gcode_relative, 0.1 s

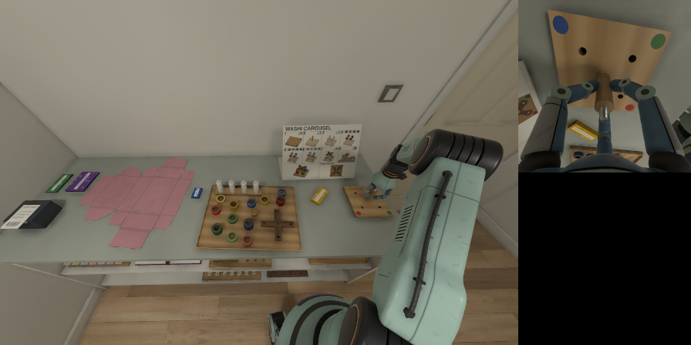R 459 -410 73, 0 0 -100, -88 48 0, 18, tips 0 -17 146, 14 8 146, -15 8 147. Base. Head -8 48. Camera 47 200 766, 67 -9 -74, -13 -99 0

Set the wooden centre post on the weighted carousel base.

G91 G1 X0.7 Y-0.9 Z-0.8 A0.0 B0.0 C2.1 S16.1
M100 (thumb) 0.0 -4.2 1.1
M100 (index) 5.1 2.1 1.0
M100 (middle) -5.1 3.1 1.1
